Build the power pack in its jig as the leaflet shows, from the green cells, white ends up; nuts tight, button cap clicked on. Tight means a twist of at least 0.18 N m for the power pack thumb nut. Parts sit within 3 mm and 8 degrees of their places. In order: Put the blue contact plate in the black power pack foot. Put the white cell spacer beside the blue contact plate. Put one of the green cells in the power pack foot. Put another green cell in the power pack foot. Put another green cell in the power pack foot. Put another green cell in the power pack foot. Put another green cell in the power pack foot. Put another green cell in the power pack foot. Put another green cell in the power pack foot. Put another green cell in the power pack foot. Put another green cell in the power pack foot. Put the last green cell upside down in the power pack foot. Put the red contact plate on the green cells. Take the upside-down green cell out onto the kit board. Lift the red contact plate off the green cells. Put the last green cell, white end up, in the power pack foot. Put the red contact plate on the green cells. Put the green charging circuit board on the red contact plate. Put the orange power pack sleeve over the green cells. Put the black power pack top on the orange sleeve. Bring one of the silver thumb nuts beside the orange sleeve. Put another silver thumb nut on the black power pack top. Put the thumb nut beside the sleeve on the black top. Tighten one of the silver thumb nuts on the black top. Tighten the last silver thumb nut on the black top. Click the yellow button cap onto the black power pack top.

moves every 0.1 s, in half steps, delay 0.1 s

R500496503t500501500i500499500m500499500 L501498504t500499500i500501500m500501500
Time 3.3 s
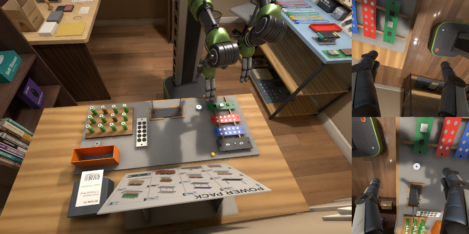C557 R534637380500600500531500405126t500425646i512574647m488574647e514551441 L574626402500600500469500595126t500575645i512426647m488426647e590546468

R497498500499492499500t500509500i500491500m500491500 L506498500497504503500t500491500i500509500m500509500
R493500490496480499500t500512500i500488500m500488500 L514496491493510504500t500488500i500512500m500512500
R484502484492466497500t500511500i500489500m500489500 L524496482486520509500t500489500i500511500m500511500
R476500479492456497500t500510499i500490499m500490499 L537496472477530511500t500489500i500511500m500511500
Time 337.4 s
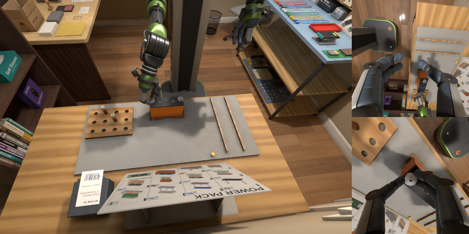C557 R475641363501600500559499581019t500480645i512516646m488518646e478568462 L567597405499600500512500401030t500524645i512477646m488477647e585572501

R500498503501658501500t500510497i500496499m500493498
R500498503501660501500t500509497
R500498503503660503500
R500498503504660501500t500507498i500497499m500494498
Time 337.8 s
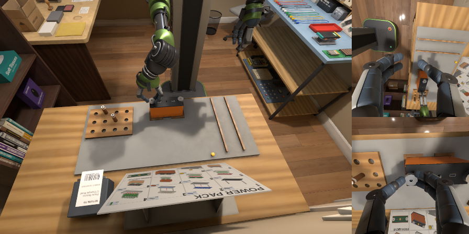C557 R475641363502600499600498508018t500481645i512516646m488518646e481563448 L567597405499600500512500401030t500524645i512477646m488477647e585572501

R500498503503658500500
R500498503503658500500
R500498503503660500500
R500498503504660499500
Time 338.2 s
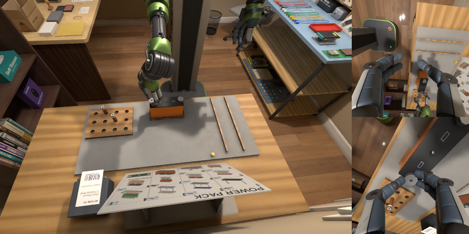C557 R475641363501600498576498435019t500481645i512516646m488518646e480553431 L567597405499600500512500401030t500524645i512477646m488477647e585572501

R500498503503660497500
R500498503501660496500
R500498503501660496500
R500498503501660496500
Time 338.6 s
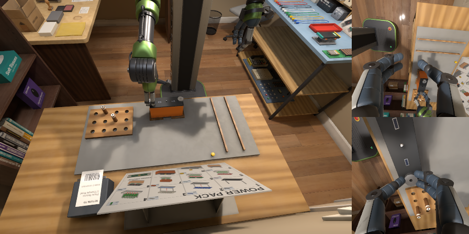C557 R475641363499600499486499401019t500481645i512516646m488518646e475547424 L567597405499600500512500401030t500524645i512477646m488477647e585572501

R500498503500660497500
R500498503499660496500
R500498503499660496500
R500498503499660496500
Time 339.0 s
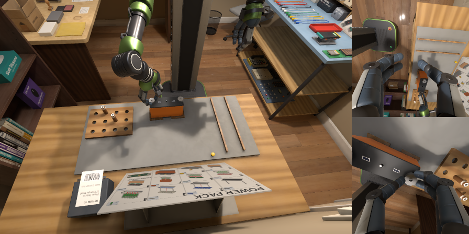C557 R475641363498600500420499440019t500481645i512516646m488518646e470555435 L567597405499600500512500401030t500524645i512477646m488477647e585572501

R500498503499660496500
R500498503497660497500
R499498501496658499500
R499498501496652499500
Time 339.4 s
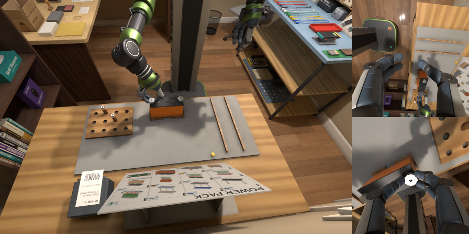C557 R475641363499600501407499536019t500481645i512516646m488518646e471564452 L567597405499600500512500401030t500524645i512477646m488477647e585572501

R500498500496636499500
R501498499496612499500t500507498i500498499
R501498499494564500500t500503499i500499500m500497499
R503498500496504501500t500499500i500501500m500501500
